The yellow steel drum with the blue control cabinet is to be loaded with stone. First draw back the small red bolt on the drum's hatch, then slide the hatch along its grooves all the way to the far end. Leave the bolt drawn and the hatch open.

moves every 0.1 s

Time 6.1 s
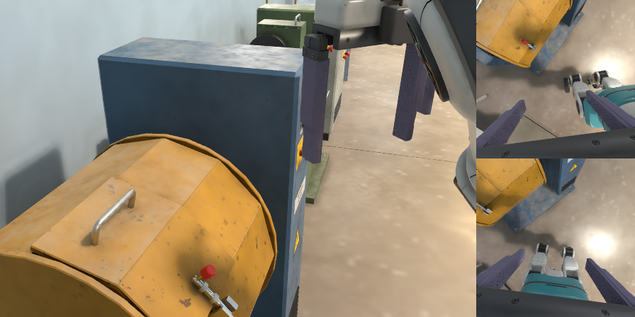C527 R589565430500600500589500546128e655510463 L537559376500600500589500546128e533508303

L500500500500500500496
L498503501e494503502
L494509504500500500483e484509505
L486518508500497500500e480511507
L478527513500494500486e482508509
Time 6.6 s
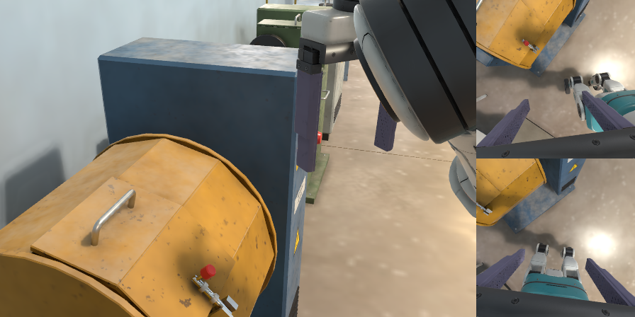C527 R589565430500600500589500546128e655510463 L533564378500600500587500549101e528511304

L473533517500491500500e484504511
L470536519500487500487e486501514
L468536520500485500500e487500516
L467536520500485501486e486500518
L467536520501485501500e486500520
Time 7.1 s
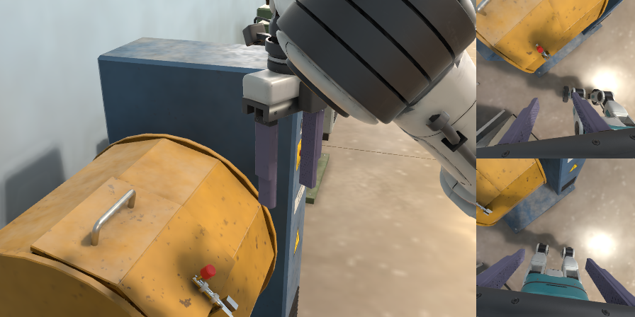C527 R589565430500600500589500546128e655510463 L516584389501600499572500569070e519512313

L467536520501485501486e486500522
L467536520501485501500e485501525
L468537521501485501500
L469538520501484501500
L470539519501484501500
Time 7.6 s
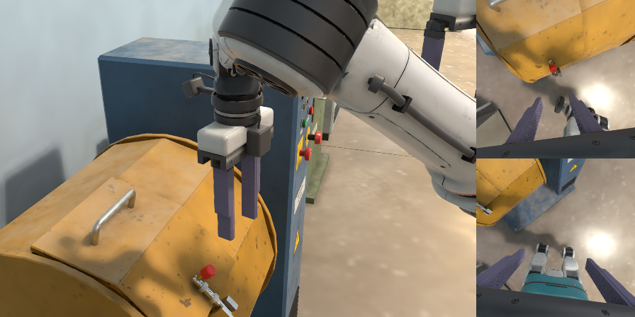C527 R589565430500600500589500546128e655510463 L499604399501600499550500587056e510513327

L471540518501485501500
L474543516501486501500
L479543513501488501500e489511529
L485540510501492501500
L492533506501496501500
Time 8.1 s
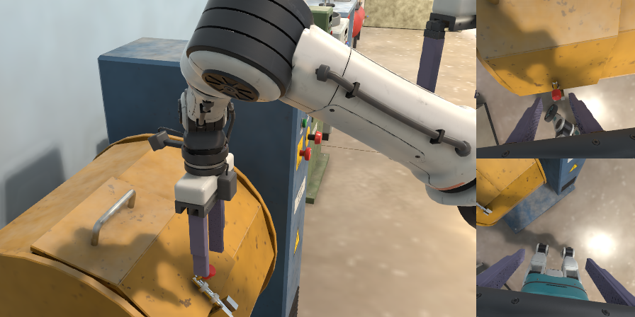C527 R589565430500600500589500546128e655510463 L488627405500600499531501595056e503519343

L497526503
L499520501
L500515501
L500509501
L500504500500500500500
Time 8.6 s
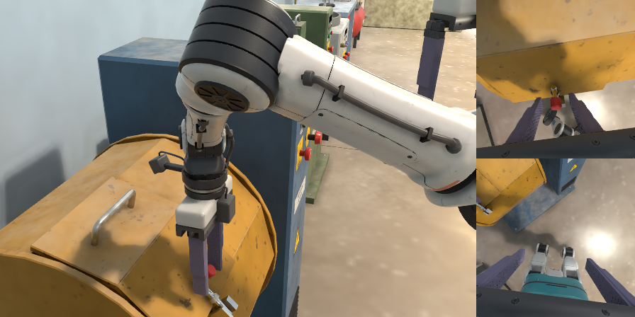C527 R589565430500600500589500546128e655510463 L487635406500600500530500595056e501523347

hold
hold
L500500500500500500460
L500500500500500500460
L500500500500500500460
L500500500500500500460
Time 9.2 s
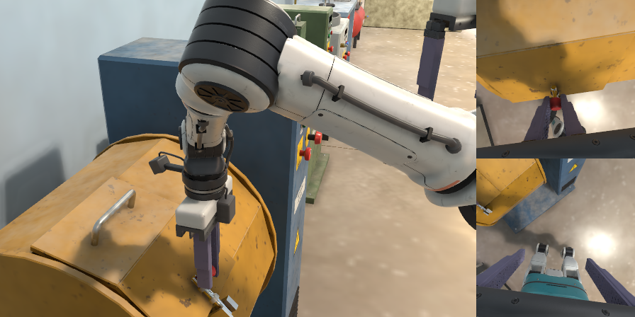C527 R589565430500600500589500546128e655510463 L487636406500600500530500595022e501523347

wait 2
L499499500
L496496500
L493493501
L489489503
L486486504
L486485504
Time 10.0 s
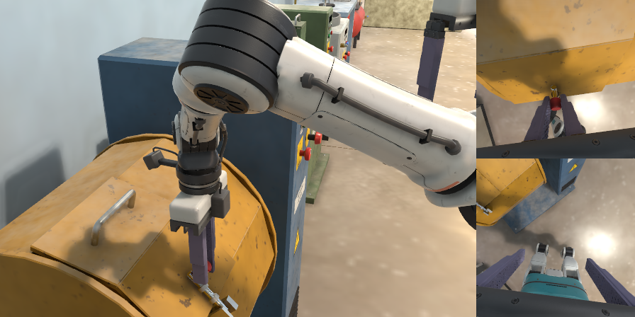C527 R589565430500600500589500546128e655510463 L485633407501600500530500595022e501523347

L487486504
L488488503
L490489503
L491491502
L492492502
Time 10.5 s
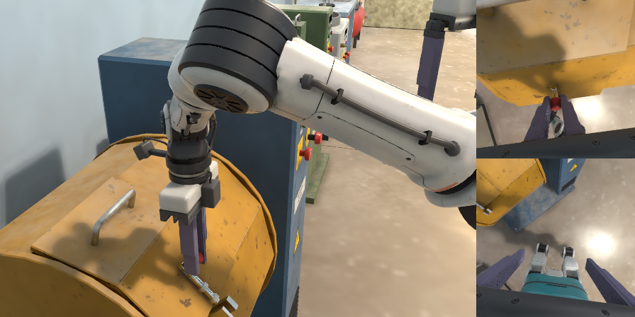C527 R589565430500600500589500546128e655510463 L482630408501600499530500595022e501523347

L491491502
hold
hold
L495496501501500502523
L499499501501500502535
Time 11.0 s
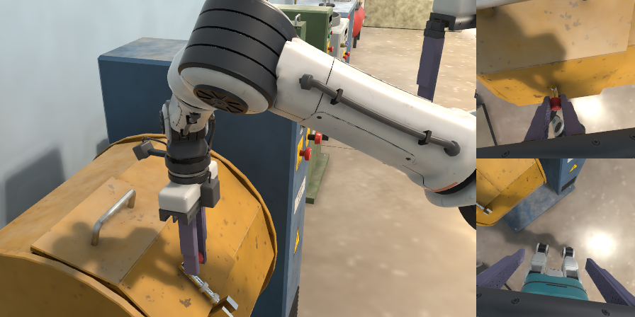C527 R589565430500600500589500546128e655510463 L482630408502600499530500595022e501524347

L500500500
hold
hold
hold
hold
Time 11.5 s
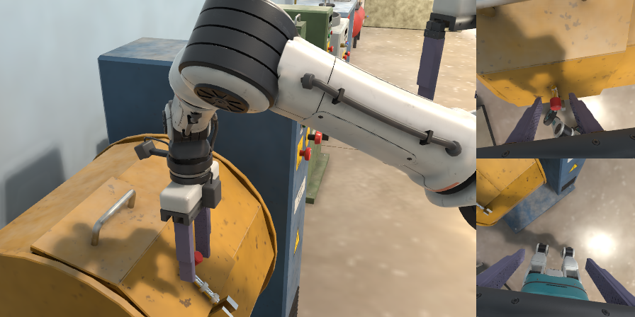C527 R589565430500600500589500546128e655510463 L482630408501600500530500595057e501523347

L499499501
L498493501500499500500
L496486501501497500500
L492478503504489500500
L489473504508480500500
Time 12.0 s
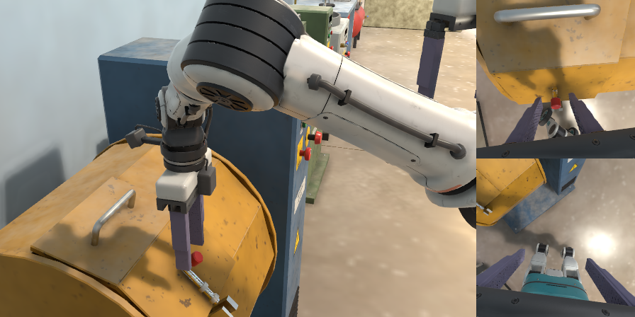C527 R589565430500600500589500546128e655510463 L479622409500600504519496598057e502522344

L488472505510475499500
L486475504511472499497e507493479
L484477505511471499500
L483477505511472499500
L481479504511472499500
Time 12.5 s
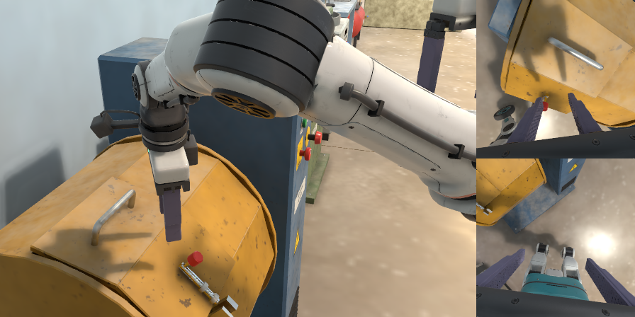C527 R589565430500600500589500546128e655510463 L472610411495597522472477593054e505519332

L479480504511471500500
L477482505510471500500
L476484505510472499500
L473488506511472499500
L471494507511472500500
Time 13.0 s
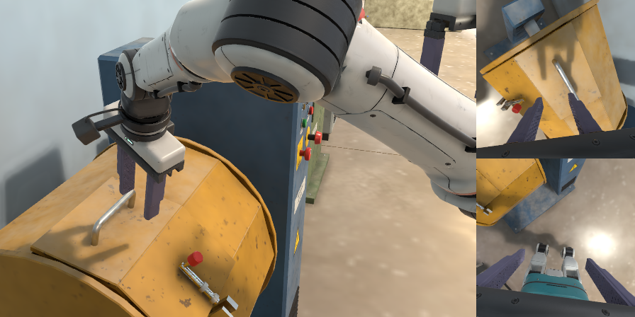C527 R589565430500600500589500546128e655510463 L458601414479591537426461555054e509515329

L473503509510474500500e503488517
L476510511509477500500
L483516510506485500500
L489518509
L493516507501499500500
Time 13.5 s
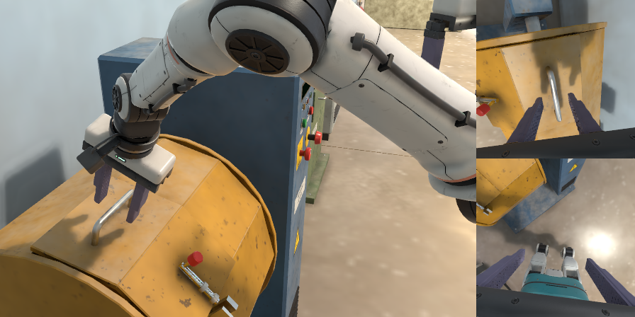C527 R589565430500600500589500546128e655510463 L448608419469587539414457527054e508512339

L496512505501500500460
L498506503500500500460
L499501501500500501460
L500500500
hold
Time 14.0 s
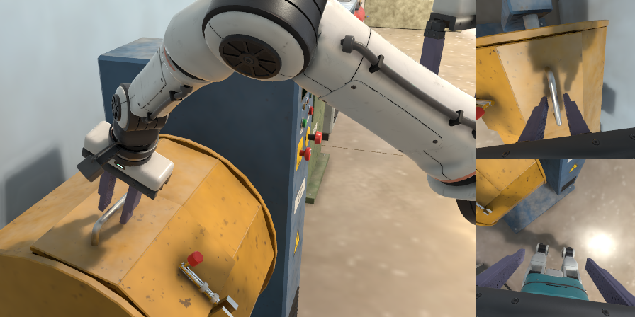C527 R589565430500600500589500546128e655510463 L447610420468586539414456527022e506514341

L500500500500500500468
hold
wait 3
L502500506
L505501514
L509500528
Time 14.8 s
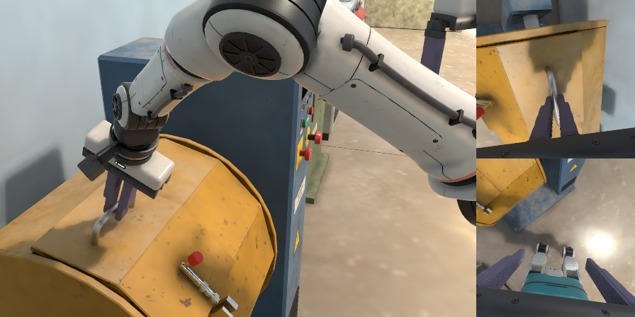C527 R589564430500600500589500546128e655510463 L447610421467586539414456527012e506513343

L513500541
L516501551
L518501555501501499500e498507535
L519501558e494515530
L519501558e493519528
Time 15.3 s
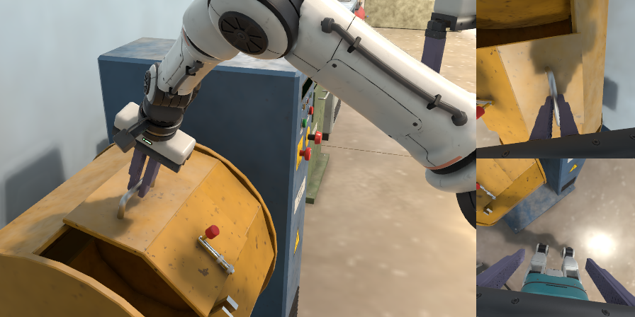C527 R589565430500600500589500546128e655510463 L454610442467587536414457527012e506514360

L519501558e494521528
L519501557e495522528
L518501553e498520527
L516501547e502515527
L514501540e502514523
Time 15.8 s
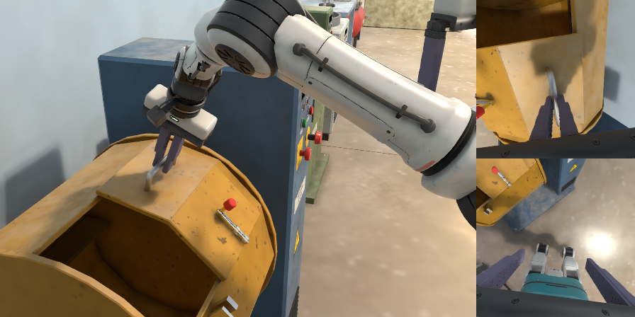C527 R589565430500600500589500546128e655510463 L461610465467587536414457527012e506523376

L512501534e501513517
L509501527e501510513
L508501522e502507510
L507501519
L506501517
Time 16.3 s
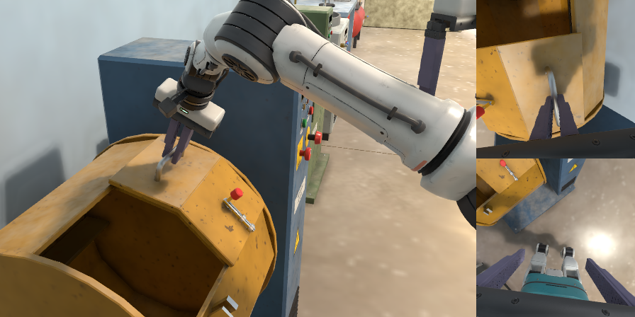C527 R589565430500600500589500546128e655510463 L464610474467587536414457527012e507527383

L506501516
hold
hold
L503501509503502499525
L502500503503502499540
L501500501
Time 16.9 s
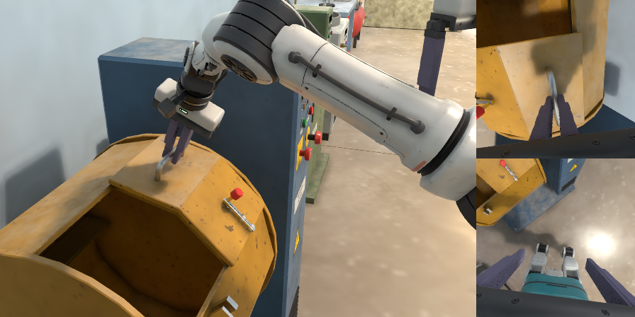C527 R589565430500600500589500546128e655510463 L464610474468587537414457527012e507527381

hold
hold
L500500501
hold
L500499500
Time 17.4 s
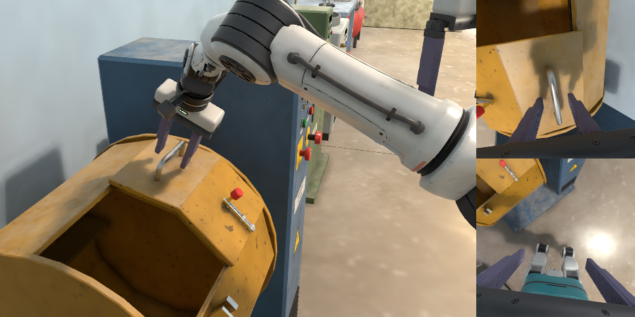C527 R589565430500600500589500546128e655510463 L464610475468587539414457527052e506527381

L501496498
L503490495500500500523
L508481491
L513474486500500500540e500483480
L518469483500500500540e499483475
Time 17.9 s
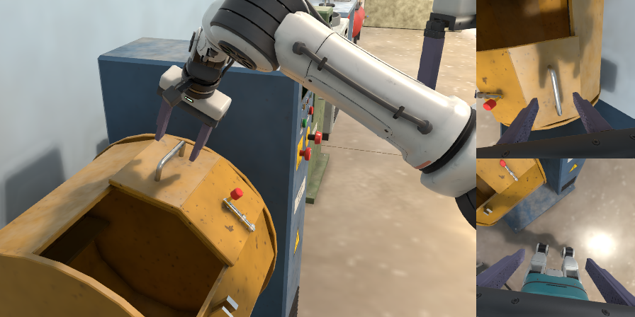C527 R589565430500600500589500546128e655510463 L468601470468586539414456527084e506522375

L522468482500500500540e497488473
L525473483499500500536e499489476
L525480485e502489482
L520487490
L513494494
